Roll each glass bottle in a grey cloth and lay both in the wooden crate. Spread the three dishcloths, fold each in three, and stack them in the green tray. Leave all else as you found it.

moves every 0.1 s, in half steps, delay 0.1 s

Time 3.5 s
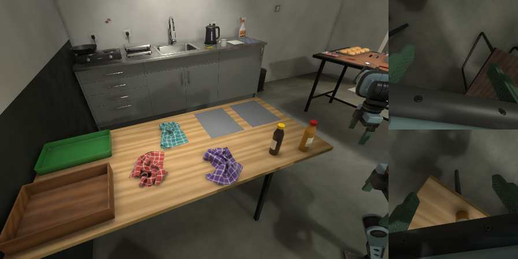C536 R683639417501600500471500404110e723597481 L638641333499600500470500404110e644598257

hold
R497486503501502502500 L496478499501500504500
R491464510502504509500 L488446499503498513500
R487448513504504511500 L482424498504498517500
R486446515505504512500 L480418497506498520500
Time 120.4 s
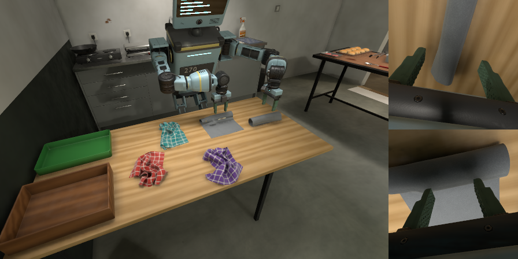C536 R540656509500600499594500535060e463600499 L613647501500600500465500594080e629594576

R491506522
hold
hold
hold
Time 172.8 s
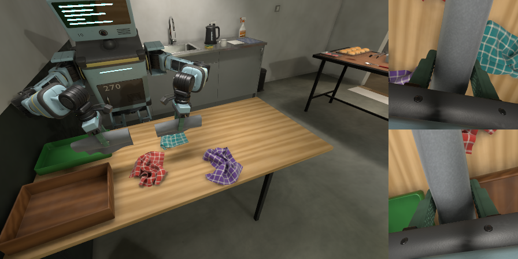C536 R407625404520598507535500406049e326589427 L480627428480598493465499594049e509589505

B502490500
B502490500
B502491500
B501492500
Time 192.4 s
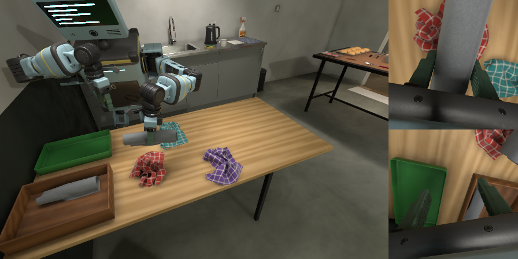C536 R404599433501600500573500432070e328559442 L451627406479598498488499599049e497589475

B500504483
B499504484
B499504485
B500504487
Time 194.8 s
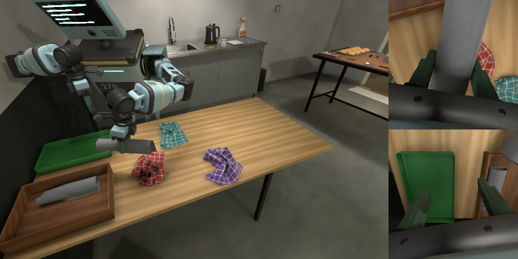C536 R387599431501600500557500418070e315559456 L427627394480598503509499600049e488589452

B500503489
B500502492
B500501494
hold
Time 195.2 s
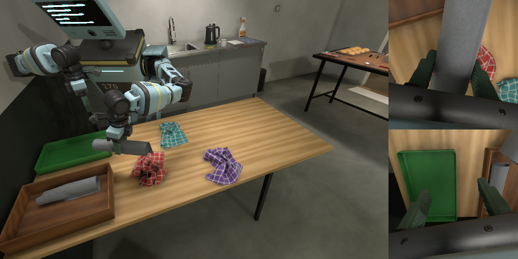C536 R385599431501600500555500416070e314559459 L424627393480598503512499599049e486589449

B500500499
B500501498
B500502495
B500502492
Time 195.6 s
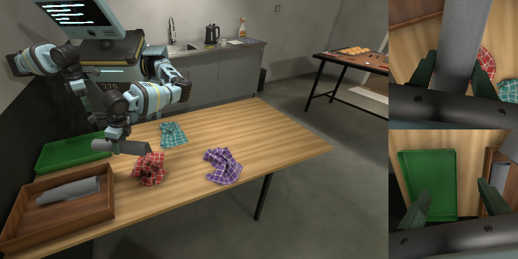C536 R384599431501600500554500416070e313559459 L423627393480598503513499599049e485589448

B500502490
B500503488
B500504486
B500504484
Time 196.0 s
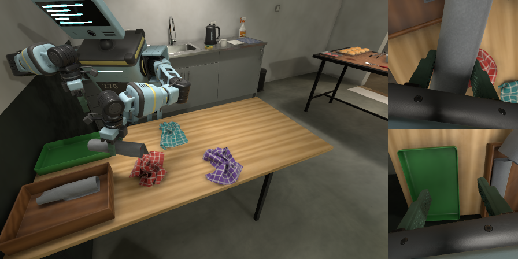C536 R382599431501600500551500414070e312559461 L419627392480598504516499599049e484589445

B500504484
B500504484
B500504483
B499504483
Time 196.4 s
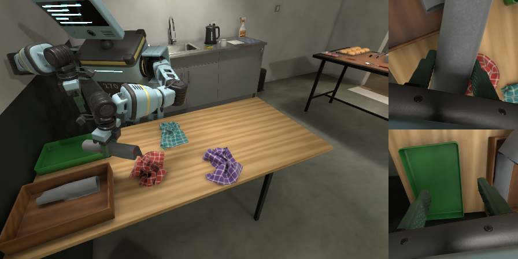C536 R378599431501600500547500412070e310559465 L414627390480598505521499598049e480589440

B499504484
B500504486
B500504487
B500503489
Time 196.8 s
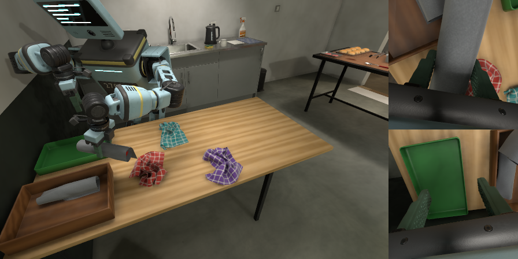C536 R374599432501600500543500410070e308559469 L408627389480598506525499597049e477589436

B500502491
B500501494
B500501496
hold
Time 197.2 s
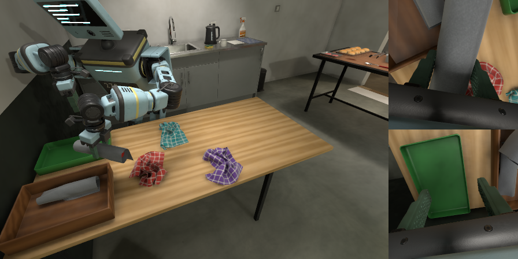C536 R372599432501600500541500409070e307559471 L405627388480598506528499596049e475589433

B500501498
B500501496
B500502493
B500502491
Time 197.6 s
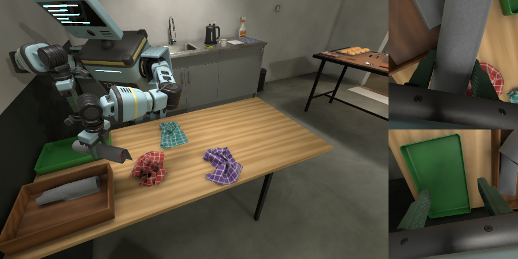C536 R372599432501600500540500408070e306559471 L404627388480598507529499596049e474589433

B500503488
B500503486
B500504485
B500504484
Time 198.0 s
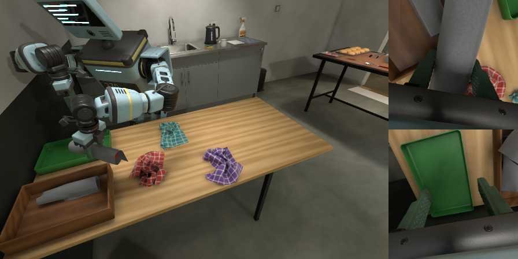C536 R368599433501600500536500407070e305559475 L399627387481598507533499594049e471589429

B500504484
B500504483
B499504483
B499504484
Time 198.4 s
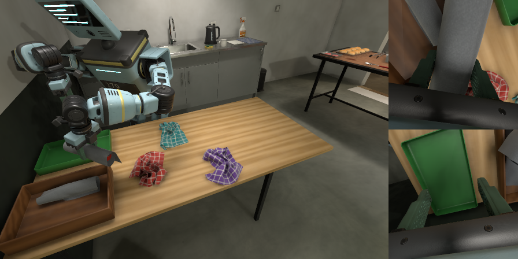C536 R365599434501600500532500405070e303559478 L393627387481598508537499593049e468589425

B500504485
B500504487
B500503489
B500502491
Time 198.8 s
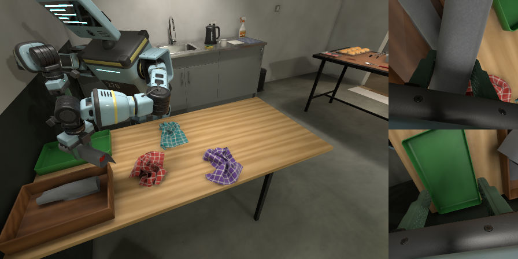C536 R362599435501600500527500404070e302559482 L388627387482598509541499591049e464589422

B500502493
B500501495
hold
hold
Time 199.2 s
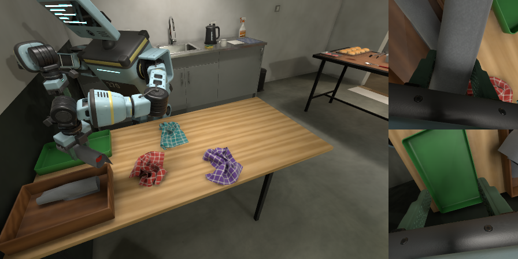C536 R361599435501600500526500403070e302559484 L386627387482598509543499590049e462589420

hold
hold
hold
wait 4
L498502475496488499500
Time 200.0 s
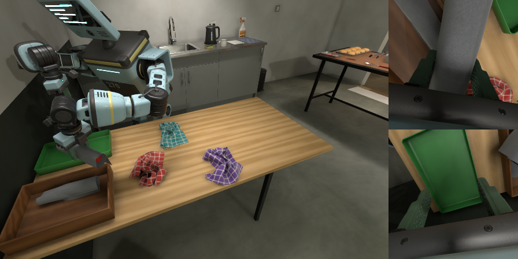C536 R361599435501600500526500403070e301559484 L386627387482598509543499590049e462589420

L497506452492476500500
L495508441492470500500
L498508440492470500500
L495508441490470500500
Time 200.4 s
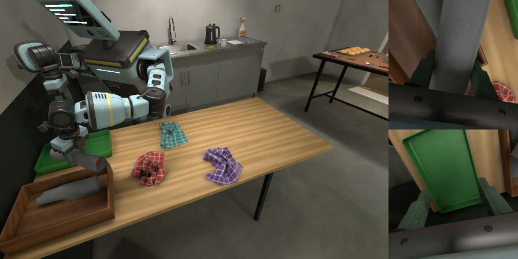C536 R361599435501600500526500403070e301559484 L385629379481598503529503596049e459588420

L495508443490470498500
L497508444490470498500
L497510446490472500500
L496514450491474502500
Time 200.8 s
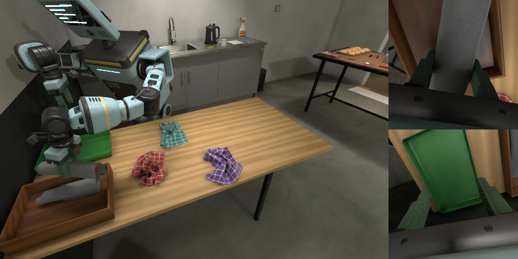C536 R361599435501600500526500403070e301559484 L385631364483598491505510599049e452588419

L497516454491474502500
L496518456489474502500
L496518458489476502500
L495520460492476500500
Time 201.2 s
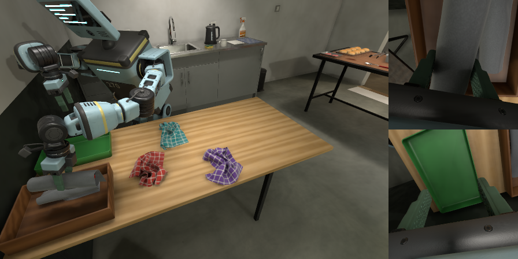C536 R361599435501600500526500403070e302559484 L384635356484597483488516598049e448589419

L497520460492476500500
L495520462489476502500
L496518464489478502500
L499512477494486501500
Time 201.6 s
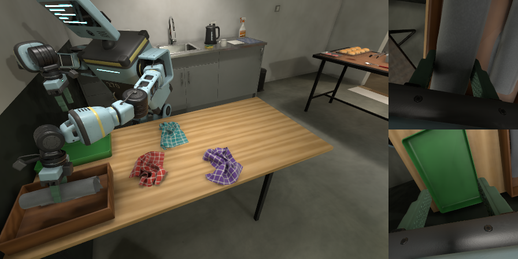C536 R361599435501600500526500403070e301559484 L383640347487596474471522593049e441590420

hold
hold
hold
hold
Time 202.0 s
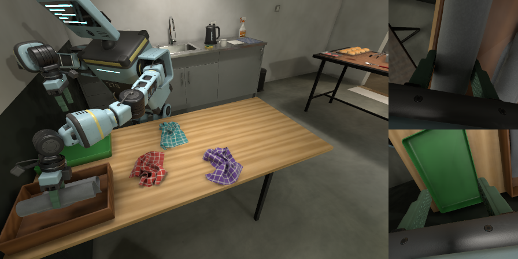C536 R361599435501600500526500403070e301559484 L383642344489595470465524590049e438590420

hold
hold
hold
hold
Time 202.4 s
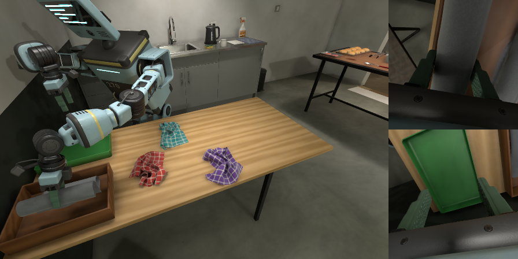C536 R361599435501600500526500403070e301559484 L383642344489595470465524591049e438590420

L500512498
L501528496
L501538496498498500500
L501534496
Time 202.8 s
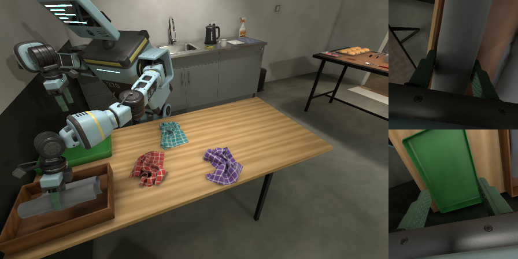C536 R361599435501600500526500403070e301559484 L383645344489595471465524591049e437592421

L501534496498500500500
L501532496
L500528500
L499524504
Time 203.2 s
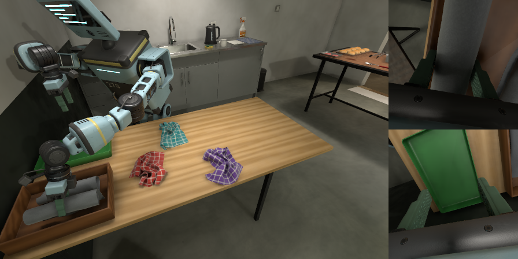C536 R361599435501600500526500403070e301559484 L383653343489595469465525590049e435595421

L499522504501500502500
L499520506
L495518511506500501500
L494518515510500502500
